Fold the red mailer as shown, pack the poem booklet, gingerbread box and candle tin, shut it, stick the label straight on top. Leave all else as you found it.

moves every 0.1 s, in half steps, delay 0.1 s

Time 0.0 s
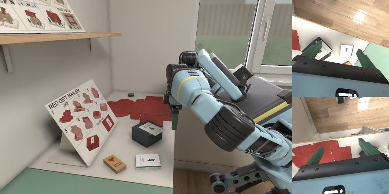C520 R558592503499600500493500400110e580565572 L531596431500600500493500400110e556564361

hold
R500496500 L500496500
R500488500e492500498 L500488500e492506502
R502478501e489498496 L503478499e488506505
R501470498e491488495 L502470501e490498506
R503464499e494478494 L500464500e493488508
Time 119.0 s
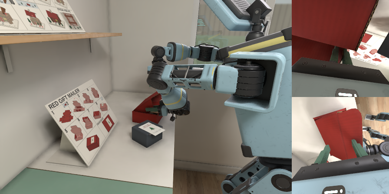C520 R516586531500600499594500466070e593535549 L502612504406518528473508404019e515550448

hold
L511500497498500496500
L531500490493496484500e502480508
L545498482489492475500e505464512
L550496481487492471500e506458513
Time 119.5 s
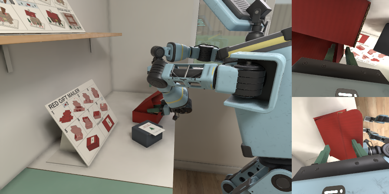C520 R517586531500600500594500467070e592535548 L506612503407526525476507403032e516548449

L552496482487492471500e503466506
L553500480487490471500e499480502
L538494474488492472497
L513486461492496477500
R506514497 L493478452496498479497
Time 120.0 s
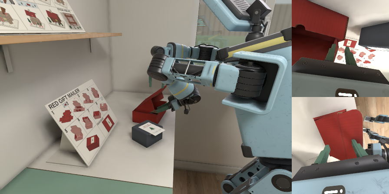C520 R517586532500600500594500467070e592535548 L518611496415551515483500401029e516541449

R526542492e519514527 L488478449498498480500
R540572486e526528536 L471478458499502478507
R542588487e525540533 L440478477501506475500
R538596487e521548524 L413478494504508472510
R532604489e516552516 L403480504505510471500
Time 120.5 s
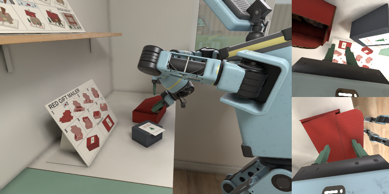C520 R524602529500600501594500467070e597541554 L509605487428568516481503402039e506531429

R523590492500500507500 L406478515505512471508
R512560495506500522500 L409482526505512471500
R504528500511500532500 L418482542505510471507
R500518500513500538500 L431488559505510471500
R498520499512498535500 L449496577505512471508
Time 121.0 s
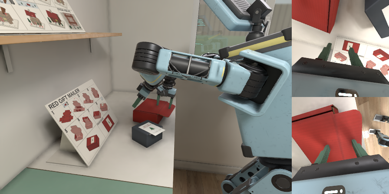C520 R528618528483598506593518467070e603550560 L485600494451583525474513404055e502526409

R497518501507498527500 L468504590505512471500
R497516501506500522500 L486514596505510471507
R497518501506500517500 L496524595505510471500
R497516501505500515500e507506504 L502536589505512471507
L507554580505512471500
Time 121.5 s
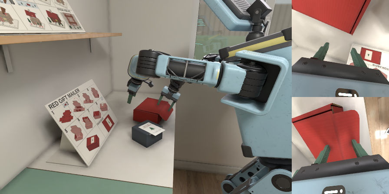C520 R528619528461591514586541470070e609551565 L479603518478592533470526408076e504533424

R504498498497500494500 L511572564504510472508
R515466495492500477500 L516586544504510472500
R516436496491500472521 L522582526504512472500
R508422498492500474500 L531566511501512470500
R506426497492500477540 L532544505501510475500
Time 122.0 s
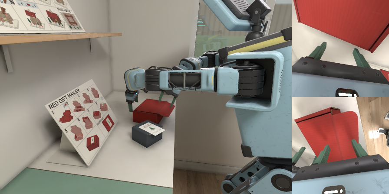C520 R531611527473596510590528468077e609546565 L483621531507592538469538413085e512552441

R511430497491500479500 L518522501501506487500
R512446495494500483500
R506472497 L500500500
R503494499
hold
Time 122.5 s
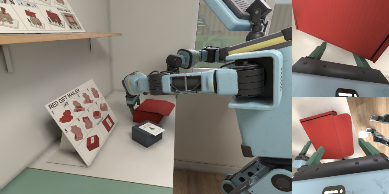C520 R533598526487599505593514467110e606539564 L486625531517591537470541414085e516558446

hold
hold
R499538502505500515500e512510511 L507500504500502500500
R499574506511502529500 L511500509500504500500
R501592505512502535500 L509500508
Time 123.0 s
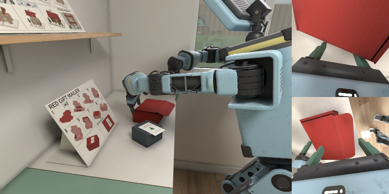C520 R533603526480598508592522467110e607539564 L487625532517591537469541414085e516558446

R494580503510502534500 L502498504500502500500
R482550503506502522500
R468514511501500505500
R460482516496500486500
R458466517492500474500
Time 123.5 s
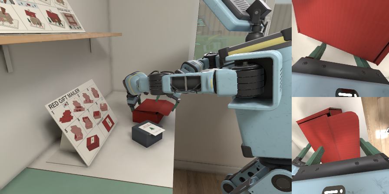C520 R528616529464592514586539468110e610549566 L487625533517591537468541414085e516558447

R453464517492500474500
R453476517494500483500
R455490518499500502500
R460500516506500517470e496496495 L512502503
R476500509506500517500
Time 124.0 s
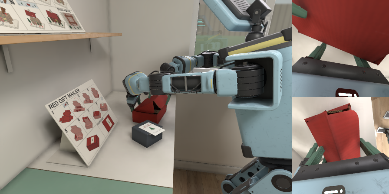C520 R518610532475596509590527466109e602546559 L487625533517591537469541414085e516558447

hold
hold
R504506498499500497495
hold
hold
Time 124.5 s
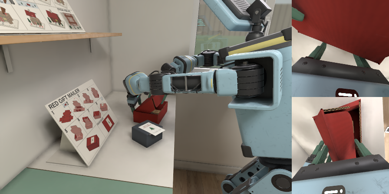C520 R515609533468594512588535467082e602545560 L488625533517591537468541415085e516558447

hold
R506514497498500492500
R509522496495500485508
R512526495491500476500
R515526495488500465510
R519528495486500460507
R519520495485500461500
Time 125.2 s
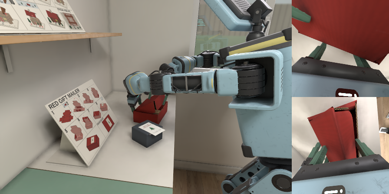C520 R517611533478597509591524466094e600546557 L488625533517591537468541415085e517558447

R516518496486502464500
R512516495489502468500
R506514497492500477500
R505516499495500485500
R504516498497500489500
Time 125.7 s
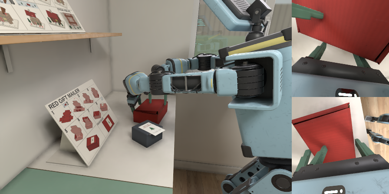C520 R519615532504600499593496465090e593550548 L488625533517591537468541415085e516558447

R504516498496500491500
R503512499
hold
hold
hold
hold
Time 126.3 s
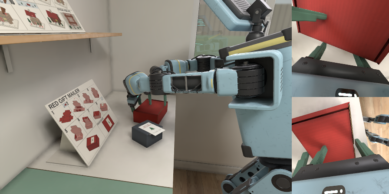C520 R519616532508600497593491465089e591551545 L488625533517591537468541415085e516558447

hold
hold
L496502502
hold
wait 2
R524468491
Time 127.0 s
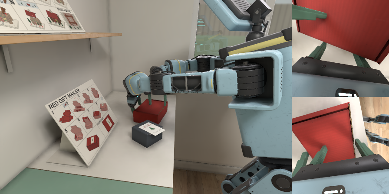C520 R519616532508600497593492465089e591551545 L488625533517591537468541415085e517558448

R542432483499500497495e530456548 L497494501
R546432473498498511500e543454562 L492456498
R544464461496498523494e552474565 L484420495500498500483
R537482452496498528500 L487420490496478495500
R528486447496496530500 L501438487488452489500e474444464
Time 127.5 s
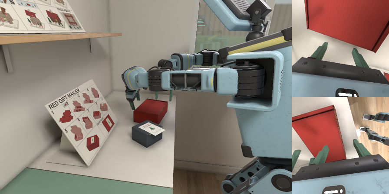C520 R529605525497600496594502466079e600544557 L485614532517591537470540414071e515554446

R520488442497496533494 L513452478486434485483e471436458
R513490438497496533500 L520462465484424484500e472438452
R508492435497496533494 L528472456482422483480e477444452
R502496432496496535500 L531478451482420480500e483448458
R501496431495496536494 L530484448482418480480
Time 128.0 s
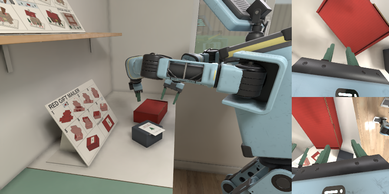C520 R532602509466594494590530469067e607543565 L490604524508595531533526409034e507538435

R498496432495496536500 L531488446481418482500
R496496431495496536494 L534490446481418482480
R496496431497496537500 L536490447481418482500
R498496432498498536495 L529492454484430484500
R498498432498498536500 L516496477492460491500
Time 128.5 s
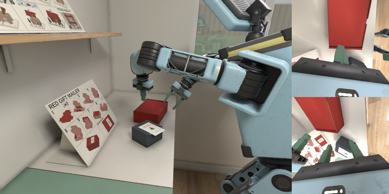C520 R531601491437577490576558470050e606550563 L499601509505598518589503455000e505526426

R495498432497496537494
R495496432497496537500e483552465 L500502500
R495494432497496537494e482552459
R496496431499496538500e484556456
R498498432497498537494e486560453
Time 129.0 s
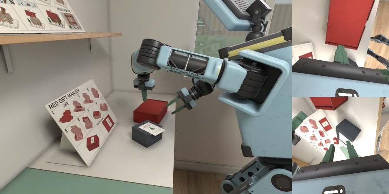C520 R530600472415551486553580470038e601564555 L500600507506598516594500465000e505524425

R495494432497498537500
R496496442497498533500
R499498469499498518500
hold
hold
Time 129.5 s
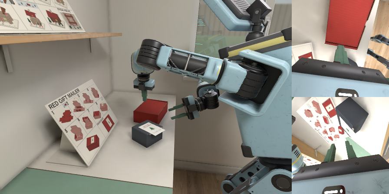C520 R529599459405529484532590470032e599577543 L500600507506598516594500465000e505525425

R500500500
hold
hold
hold
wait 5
R497538485
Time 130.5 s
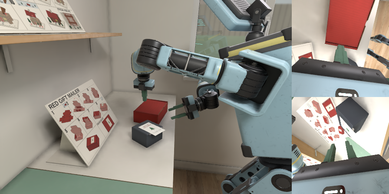C520 R529599459406529484532590470032e599576543 L500600507506598516594500465000e505525425

R491574467e500540463
R475584463499498502500e497540454 L501500498
R460570470
R461546484500498500500
R472518496
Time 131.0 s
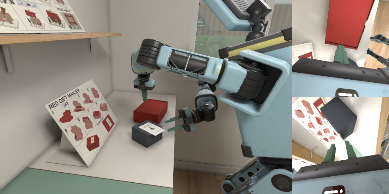C520 R524615453405528484531590470032e598584535 L500600507506598516594500465000e505525424

R486502501
hold
hold
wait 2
R500500500500500500468
hold
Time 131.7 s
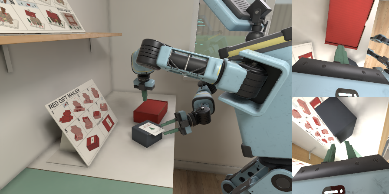C520 R520617452405528483532590470032e597585533 L500600507506598516594500465000e505525424

hold
hold
hold
hold
R505502499
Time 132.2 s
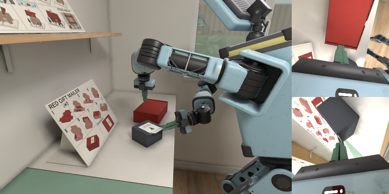C520 R520615452405526483530591470002e597584533 L501600507506598516594500465000e505525424

R513478498
R527448502499496495500e491468523
R543416509499492495500e493448544
R540408535499490495500e504438565 L502498501
R531420562499488495500e524434586
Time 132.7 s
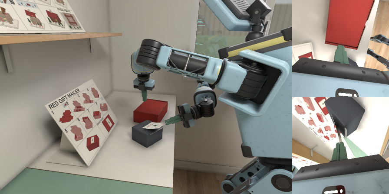C520 R525605453406528481533590471000e596579538 L500600507506598516594500465000e505525424

R522438586498488496500e544434599
R514458600498488496500e564436604
R507472608498488496500e579440599
R505476611497488498500e589440591
R505480611497488498500
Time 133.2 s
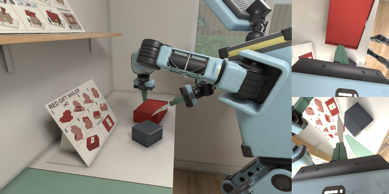C520 R531590475410532470540588474000e610562563 L500600507506598516594500465000e505524424

R503480610498488496500
R503480610498488496500
R503480610498488496500
R493490600498488496500
R474510580498486496500
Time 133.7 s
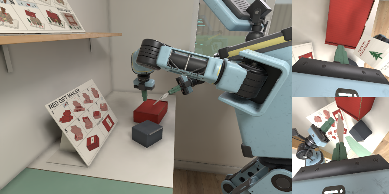C520 R532584505415533459545586476000e634547579 L500600507506598516594500465000e505525424

R461530572498486496500 L505504515
R455540578498488496500 L516508540500498500500
R457546591498488496500 L526512559e520506558
R463548596498488496500 L529512565500498500500
R473536575499490497500 L522508550
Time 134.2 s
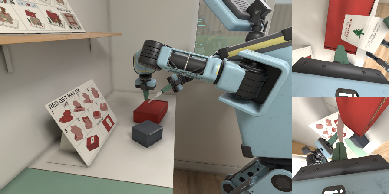C520 R523591528421535449550584480000e634544579 L503602514506598516594500466000e507526432

R487516534 L509504524
hold
hold
R500500500
hold
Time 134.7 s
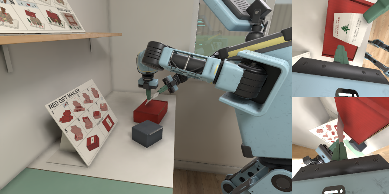C520 R519596537424535445552584482000e631545578 L506603521506598516594500467000e510527438

hold
hold
R498508499495504501500
R500518500489508503500 L502500504
R502524501486510504500 L508502518
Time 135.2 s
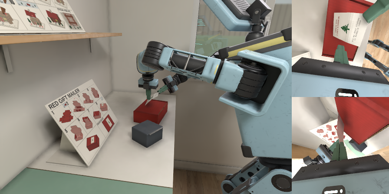C520 R519596537423534446551584480000e631547578 L506603521506598516594500466000e510527438

R503522502488510505500 L513506533
R513532498494506503500 L515512541
R523542492 L515516541
R524548491 L515520539
R518548492 L513526533
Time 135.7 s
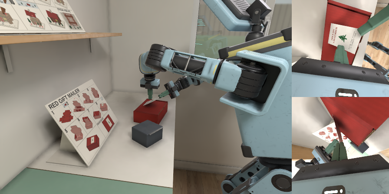C520 R522605537419528448548583471000e636559578 L509605529506598516594500466000e514531446

R512538495 L510534527
R505522499 L507536520
R503512499 L503524511
hold
hold
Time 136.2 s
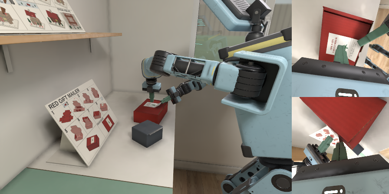C520 R524613536419528448548583471000e638565577 L512613535506598516594499466000e518537453

hold
R500500500
hold
hold
L495512501500498504500
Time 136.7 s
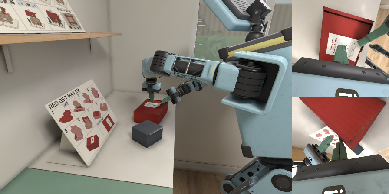C520 R524613536419528448548583471000e638565577 L512613535506598516594500467000e518537453

L489526503500498507500
L493530505502500504500
L496524502
hold
hold
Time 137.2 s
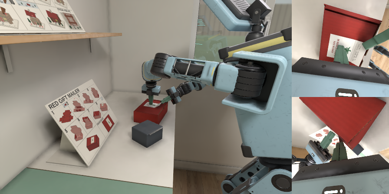C520 R524613536419528448548583471000e638565577 L510617536503598517594503467000e519540454

hold
R500500500500500500514
hold
hold
hold
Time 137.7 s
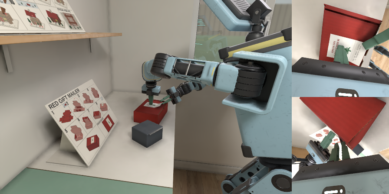C520 R524613536419528448548583471014e638565577 L510617536503598518594503467000e519540454

R515494506
R541486526
R558480543 L500500500
R562478548 L500490500
R566478538 L486484504
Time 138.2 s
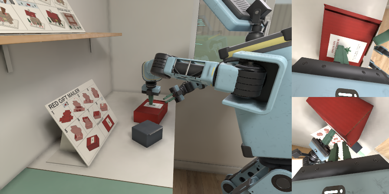C520 R532611541419528448548583471014e646562580 L510617536503598517594503467000e519540454

R572480523 L463486511
R576486505 L463502511
R576490489 L480518507
R559492486497498501524 L495522501
R528496491
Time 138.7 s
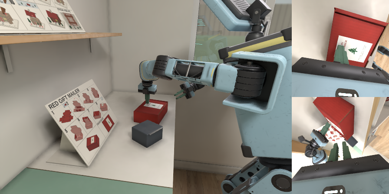C520 R551606545419528448548583471014e665557582 L504617538503598517594503467000e521543456

R504500498500500500500 L500506500
hold
R499500502500500500524 L500500500
R500500500 L500488500
R500500500500500500534 L520480493
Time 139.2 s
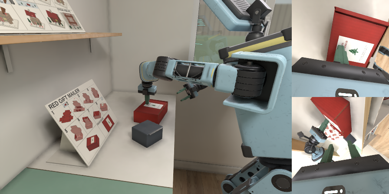C520 R555606544419528448548583470052e669557582 L504618538503598518594503467000e521543456

L557482482e482452476
R500500500500500500534 L572496475e482454476
L547516483
L516532493
L500520500
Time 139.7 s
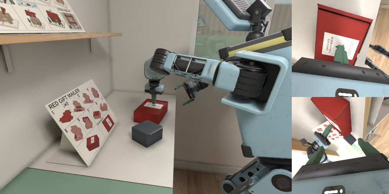C520 R555606544419528448548583470110e669557582 L515616534503598518594503467000e518536452

L499504502
L500492500
L505482499
L525484493
L535500488
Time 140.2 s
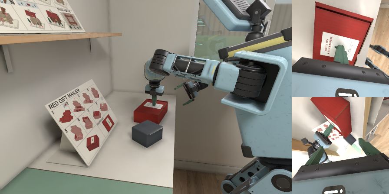C520 R555606544419528448548583470110e669557582 L516616534503598517594503467000e518536452

L523516492
L505522499
L500516500
L500502500
L500490500
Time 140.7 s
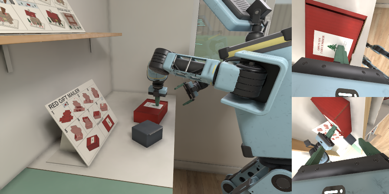C520 R555606544419528448547583470110e669557582 L521618532503598518594503467000e517535451

L505482499
L523484492
L537500489
L526516492
L508522498
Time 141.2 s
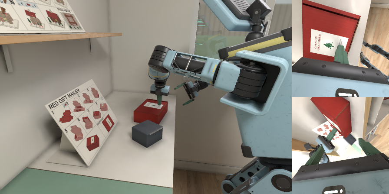C520 R555606544419528448547583470110e669557582 L525616531503598517594503467000e517532450

L500516500
hold
hold
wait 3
R499502502
hold
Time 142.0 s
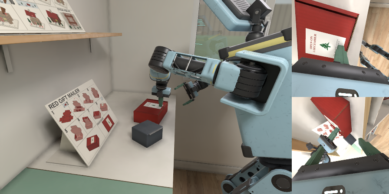C520 R555606544419528448547583470110e669557582 L526618530503598517594503467000e517533451

hold
L500488500
L498468499500500500522
L493448500
L489442498500500500540
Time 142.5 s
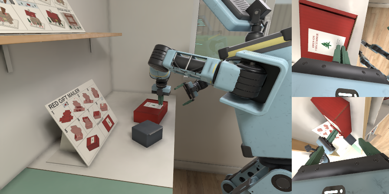C520 R555606544419528448547583470110e668557582 L526614530503598517594503467010e517531450

L481444496499500497526
L474448492499500497534
L469450489
L464454486498500499530e493478480
L459458483e493480480
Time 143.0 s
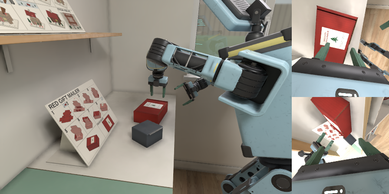C520 R555606544419528448547583470110e668557582 L519600528504598517594502467073e515525445

L457462482499500497530e490488481
L456466479e489492480
L456472479e489496480
L470482487e494496487
Le498500499
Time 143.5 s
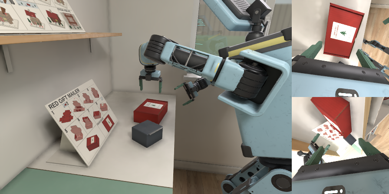C520 R555606544419528448547583470110e668557582 L508590524505598517594501467110e512521439

hold
hold
hold
hold
hold
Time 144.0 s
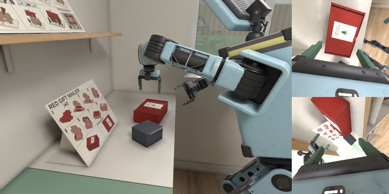C520 R555606544419528448547583470110e668557582 L508590524505598516594500467110e512521439

hold
hold
hold
hold
hold
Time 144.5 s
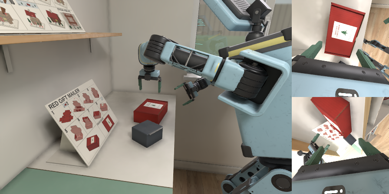C520 R555606544419528448547583470110e668557582 L508590524505598516594501467110e512521439

done
